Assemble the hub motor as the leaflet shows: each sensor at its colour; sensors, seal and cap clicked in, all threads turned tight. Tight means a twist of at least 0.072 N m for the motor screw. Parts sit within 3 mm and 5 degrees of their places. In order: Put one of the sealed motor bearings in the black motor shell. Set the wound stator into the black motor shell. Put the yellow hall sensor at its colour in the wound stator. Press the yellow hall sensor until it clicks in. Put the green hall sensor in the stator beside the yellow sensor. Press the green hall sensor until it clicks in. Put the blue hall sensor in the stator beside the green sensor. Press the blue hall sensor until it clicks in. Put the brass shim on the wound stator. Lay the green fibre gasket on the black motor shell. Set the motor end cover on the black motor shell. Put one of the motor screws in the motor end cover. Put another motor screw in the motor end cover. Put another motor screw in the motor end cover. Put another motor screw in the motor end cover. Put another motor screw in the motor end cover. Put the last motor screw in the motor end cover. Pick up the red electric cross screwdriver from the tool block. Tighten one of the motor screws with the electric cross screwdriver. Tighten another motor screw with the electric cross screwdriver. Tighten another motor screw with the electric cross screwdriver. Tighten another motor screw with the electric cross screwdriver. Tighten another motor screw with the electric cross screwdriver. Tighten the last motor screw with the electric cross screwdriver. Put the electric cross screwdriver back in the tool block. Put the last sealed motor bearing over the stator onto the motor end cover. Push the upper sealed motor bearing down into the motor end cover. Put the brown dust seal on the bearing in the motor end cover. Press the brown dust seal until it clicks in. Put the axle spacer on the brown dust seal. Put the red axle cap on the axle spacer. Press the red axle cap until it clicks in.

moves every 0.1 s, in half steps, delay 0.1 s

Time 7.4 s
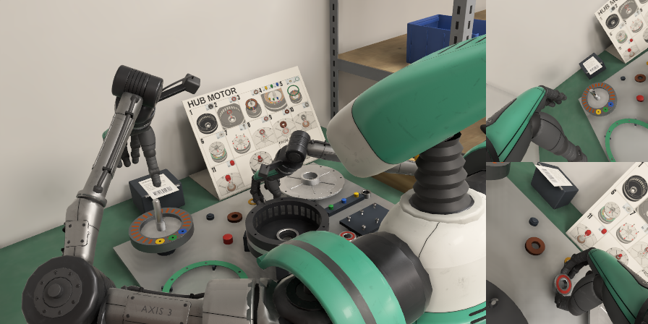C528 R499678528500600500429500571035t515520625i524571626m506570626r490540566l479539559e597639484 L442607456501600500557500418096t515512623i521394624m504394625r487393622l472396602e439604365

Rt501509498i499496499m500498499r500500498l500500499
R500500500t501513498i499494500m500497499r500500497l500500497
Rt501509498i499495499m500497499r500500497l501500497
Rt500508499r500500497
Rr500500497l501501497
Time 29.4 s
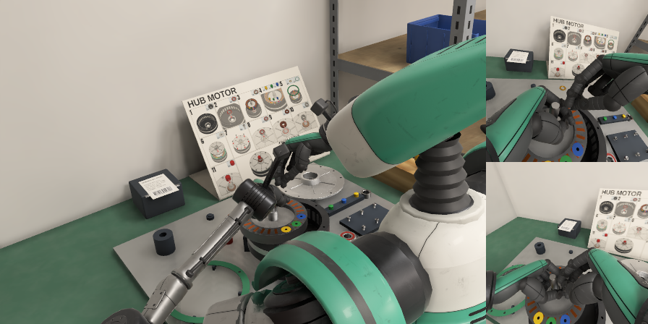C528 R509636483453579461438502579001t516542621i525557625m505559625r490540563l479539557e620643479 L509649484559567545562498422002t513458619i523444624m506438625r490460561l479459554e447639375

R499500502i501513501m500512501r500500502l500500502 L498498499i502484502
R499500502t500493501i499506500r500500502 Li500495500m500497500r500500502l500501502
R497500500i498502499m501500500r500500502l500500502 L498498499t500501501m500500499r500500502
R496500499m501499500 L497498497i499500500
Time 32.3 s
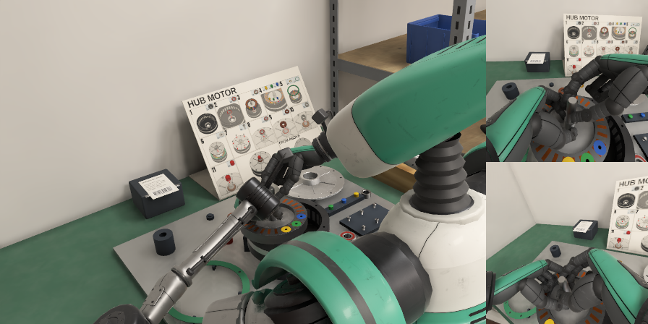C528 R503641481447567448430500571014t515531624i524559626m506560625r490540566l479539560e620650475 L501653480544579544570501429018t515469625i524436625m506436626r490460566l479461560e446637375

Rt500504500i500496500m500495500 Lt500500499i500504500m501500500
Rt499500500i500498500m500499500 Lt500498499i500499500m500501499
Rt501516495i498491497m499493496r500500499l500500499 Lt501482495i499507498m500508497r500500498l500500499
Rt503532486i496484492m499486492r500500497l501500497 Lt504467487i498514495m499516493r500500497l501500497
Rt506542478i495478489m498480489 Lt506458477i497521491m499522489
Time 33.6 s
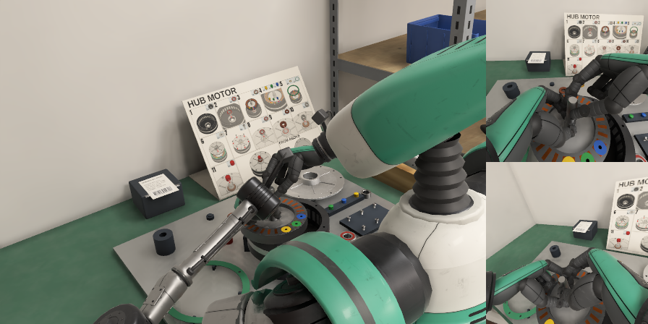C528 R503641481447567448430500571008t515534624i522557626m508558624r490540558l479539553e620650475 L501653480544579543570500429014t515466624i524437625m508437625r491460558l479460553e446637376

R500492500i497477489r499501498 L500492500t506460478i497520492m498522489r499499498l500499499
R502490501 L500488500t506466483i497516494m499518491r499499498l500499499
R502486501 L498488499t507467484i497515494m502517492l500499499
R502482501t506540478r500502499l500501499 L498484499t508463481i497517493m502519491r500498499
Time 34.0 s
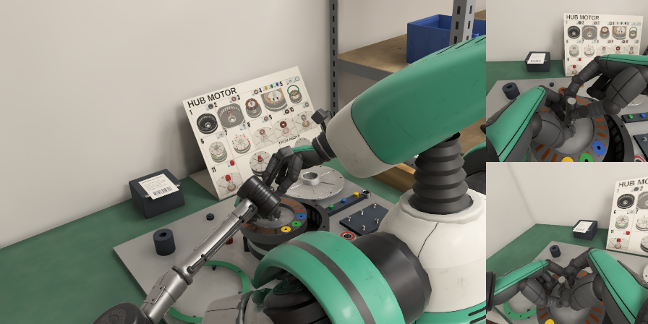C528 R503640481447567448430500571008t515534624i522557626m507558624r490541556l478541552e620650476 L501652480544579543570500429013t514466624i524438625m504438625r490459556l478459551e446636376

R503480497 L500482497t508460478i496520492m500521490
R503480497 L503480497m498521489
R503484497 L503484497
R503484497 L500488497m504519490
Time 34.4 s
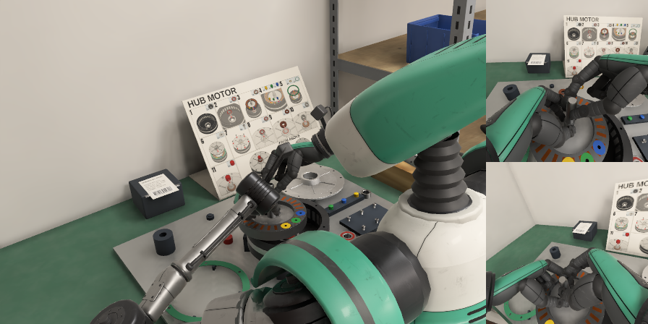C528 R502638481447567448430500571008t514534624i522557626m507558625r490543556l478541551e619649476 L501650480543579543570500429013t513467624i522438625m500440624r490457556l478458551e446636377

L500492497
L499488494
R506488499 L501490496
hold
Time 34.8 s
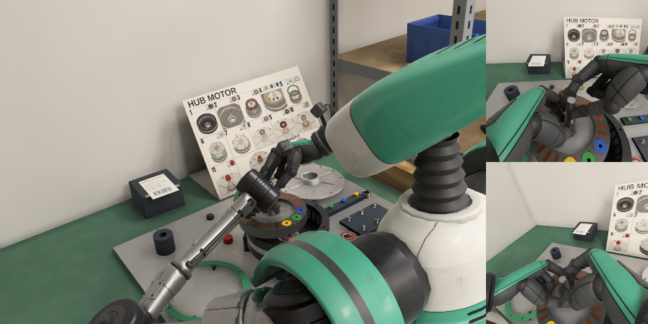C528 R502637481447567448430500571008t514534624i522557626m507558625r490543556l478541551e618649477 L501649480543579543571500429013t514467624i523438625m503439625r490457556l478458551e446635377

hold
R511494499502500501500 L508496499501500498500e500496503
R520492501503500500500t508539478m497479488 L517496501504500498500e502500507
R526492500506500499500 L524496502507500498500e505506509
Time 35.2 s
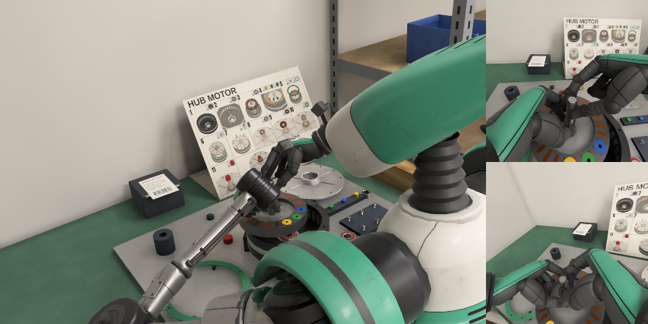C528 R503637481447567448430500571008t514534624i522557626m507558625r490543556l478541551e620648476 L502649481544579544571500429013t514467624i523438625m504439625r490457556l478458551e446635378

R526492500506500499500 L524496502507500498500e507508511
R524494502504500501500 L522496502
R523496503503498500500 L519498502t506460477i497520491
R519498502 L514502501501500498500
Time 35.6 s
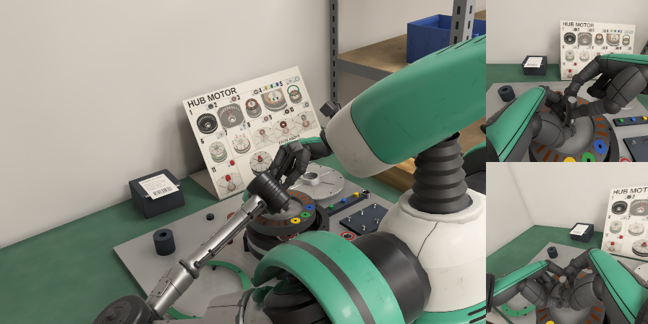C528 R508637482448570451430498571008t514534623i522557626m507558625r490543556l478541551e625647476 L507649482544577547570502429013t514467624i523438625m504439625r490457556l478458551e448637381

R514498501 L512500502
hold
hold
R504492498
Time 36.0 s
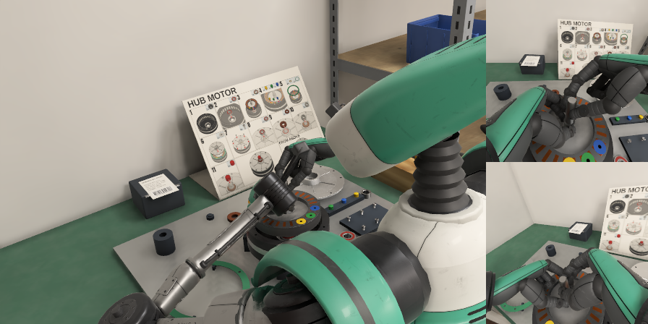C528 R510638483448570451429498571008t514534623i522557626m507558625r490543556l478541551e626647475 L509650483544576547570503429013t514467624i522438625m504439625r490457556l478458551e449638382

hold
L501496496
R504496498 L501500496
R504500498 L501504496
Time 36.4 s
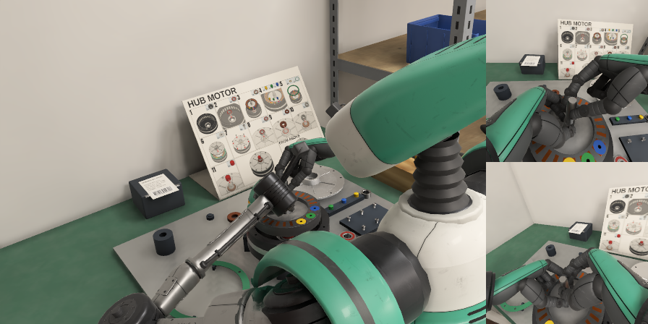C528 R510638483448570451429498571008t514534623i522557626m507558625r490543556l478541551e627647475 L509650483544576547570503429013t514467624i522438625m504439625r490457556l478458551e449638382

R504502498 L500506497
R504502498 L500506497
R504504498 L500506497
R503504497 L498506496
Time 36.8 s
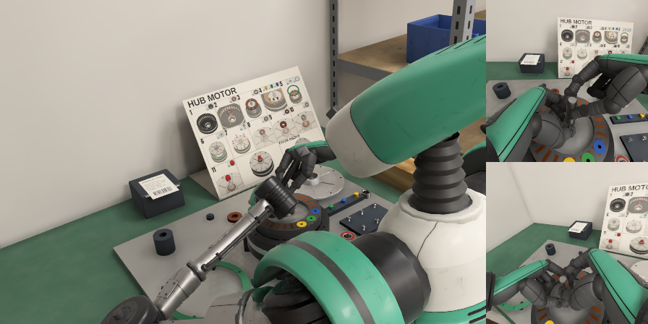C528 R510641483448570451429498571008t514534623i522557626m507558625r490543556l478541551e628648474 L509652483544576547570503429013t514467624i522438625m504439625r490457556l478458551e449639381

R503502497 L498506496
R504502498 L500504497
R504498498 L501500496
hold
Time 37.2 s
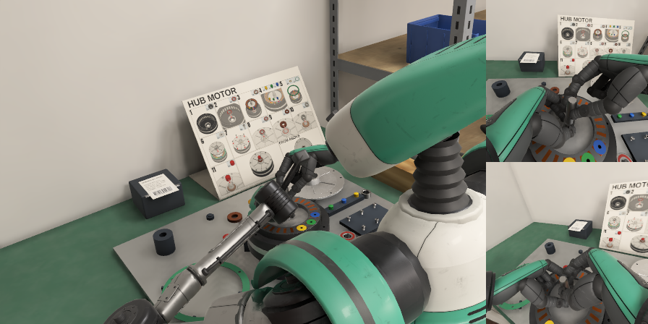C528 R510643483448570451429498571008t514534623i522557626m507558625r490543556l478541551e628649473 L509655483544577547570503429013t513467624i522438625m504439625r490457556l478458551e449640381

hold
R503498497500510500500 L500502497500508500500
R504506495500518500500 L498508499500518500500
R504508495499520502500 L498510499501522498500
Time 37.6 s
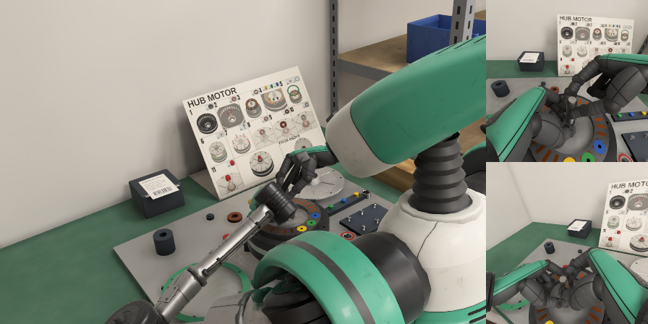C528 R510644483446570453433498574008t514534623i522557626m507558625r490543556l478541551e629649472 L509656483546577545568503426013t513467624i522438625m504439625r490457556l478458551e449640379

R505506497500520503500 L498508499501520498500
R505504497502522501500 L498508499501520498500e490488484
R505504494500522500500 L500508497500522500500
R502504494500522500500 L498506499500522500500
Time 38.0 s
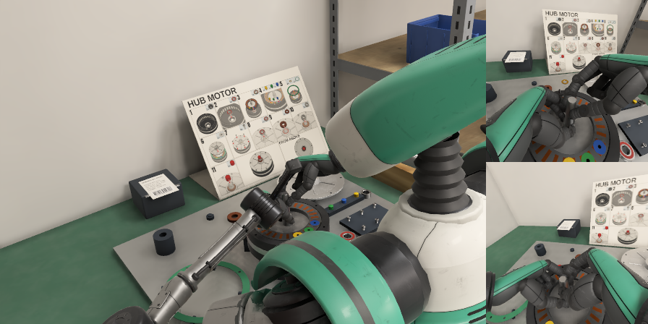C528 R510647483438570463447498585008t514534623i522557626m507558625r490543556l478541551e631651470 L509659483553577536554503416013t513467624i521438625m504439625r490457556l478458551e447638376

R504506495500520500500 L498510499501520498500t506460479i499521491m501519491
R504508495502514501500 L498510499501516498500
R504506495502510501500 L500508497500510500500
R503500497 L501504496
